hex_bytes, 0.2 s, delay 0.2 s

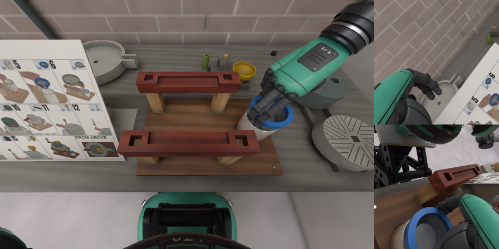R 198 241 172, 0 100 4, -86 2 -51, 92, tips 15 -9 124, 23 99 126, 6 97 125, -10 43 56, -22 42 51. L -380 86 212, 10 97 23, -41 26 -88, 50, tips 15 -14 124, 24 -79 126, 6 -79 126, -10 -40 66, -21 -39 59. Base. Head 0 42. Camera 384, 0 88 48, 100 0 0

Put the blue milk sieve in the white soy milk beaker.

8088058418008008003208008008008008008008008008008008008008008008008008008008008008007A0800800800800800800800800800800800800800800800800800800800800
